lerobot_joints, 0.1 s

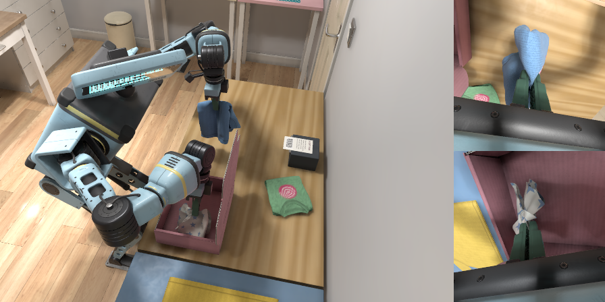R joints 145 48 -101 117 -85 107 -115, 465 -280 876, 0 -35 -94, -2 94 -35, 2. L joints 155 19 -83 94 -65 108 -103, 461 70 1039, 5 10 -99, 1 99 10, 5. Torso joints 265. Base. Camera 643 -902 1813, -10 69 -71, 98 17 4
{"right_j1.pos": 144.9, "right_j2.pos": 47.9, "right_j3.pos": -100.6, "right_j4.pos": 116.8, "right_j5.pos": -84.8, "right_j6.pos": 106.7, "right_j7.pos": -114.6, "right_grip.pos": 2, "left_j1.pos": 154.5, "left_j2.pos": 19.4, "left_j3.pos": -83.4, "left_j4.pos": 93.6, "left_j5.pos": -65.2, "left_j6.pos": 108.4, "left_j7.pos": -102.8, "left_grip.pos": 5, "t1.pos": 265.3, "forward.pos": 0.0, "left.pos": 0.0, "turn_left.pos": 0.0}

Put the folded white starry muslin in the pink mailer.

{"right_j1.pos": 145.9, "right_j2.pos": 42.4, "right_j3.pos": -106.3, "right_j4.pos": 116.5, "right_j5.pos": -85.6, "right_j6.pos": 104.7, "right_j7.pos": -110.5, "right_grip.pos": 4, "left_j1.pos": 154.4, "left_j2.pos": 19.4, "left_j3.pos": -83.4, "left_j4.pos": 93.7, "left_j5.pos": -65.2, "left_j6.pos": 108.3, "left_j7.pos": -102.8, "left_grip.pos": 5, "t1.pos": 266.0, "forward.pos": -0.1, "left.pos": 0.2, "turn_left.pos": 0.0}
